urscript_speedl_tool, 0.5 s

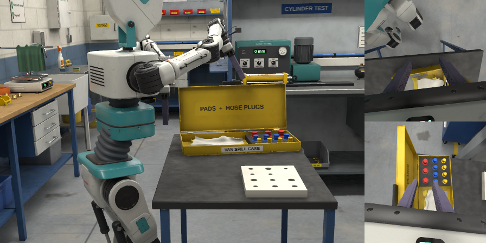R 272 258 2055, 46 88 -6, -10 -1 -99, 41. L -88 446 1998, 0 100 0, 0 0 100, 77. Base. Camera 576, -1 22 98, 100 3 0

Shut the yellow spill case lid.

speedl(in_tool([-0.002, -0.020, -0.010, 0.00, 0.00, 0.00]), a=5) # right
rq_move(173) # right
speedl(in_tool([0.000, 0.000, 0.000, 0.00, 0.00, 0.00]), a=5) # left
rq_move(102) # left
set_base([0.000, 0.000, 0.000])
